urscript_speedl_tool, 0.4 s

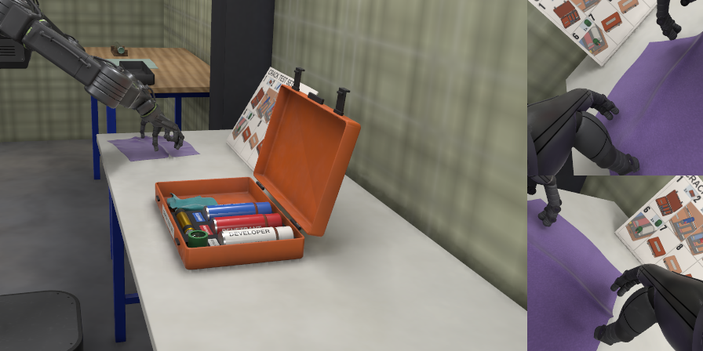R -279 575 1931, 2 100 1, 88 -2 47, 54, tips 12 6 105, 20 72 105, 5 73 105, -8 34 55, -18 32 50. L -344 586 2101, 2 100 0, -99 2 -15, 63, tips 13 1 104, 20 -75 105, 5 -75 105, -8 -34 56, -18 -33 50. Base. Camera 607, 2 32 95, 100 -5 0

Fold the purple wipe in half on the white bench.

speedl(in_tool([0.013, 0.008, 0.035, 0.01, 0.00, -0.20]), a=5) # right
rq_move(84) # right
set_thumb([0.000, 0.000, 0.000]) # right
set_index([0.000, 0.000, 0.000]) # right
set_middle([0.000, 0.000, 0.000]) # right
set_ring([0.000, 0.000, 0.000]) # right
set_little([0.000, 0.000, 0.000]) # right
speedl(in_tool([-0.016, 0.030, 0.016, 0.00, 0.00, -0.29]), a=5) # left
rq_move(69) # left
set_thumb([-0.001, -0.007, 0.001]) # left
set_index([0.000, 0.000, 0.000]) # left
set_middle([0.000, 0.000, 0.000]) # left
set_ring([0.000, 0.000, 0.000]) # left
set_little([0.000, 0.000, 0.000]) # left
set_base([0.000, 0.000, 0.000])
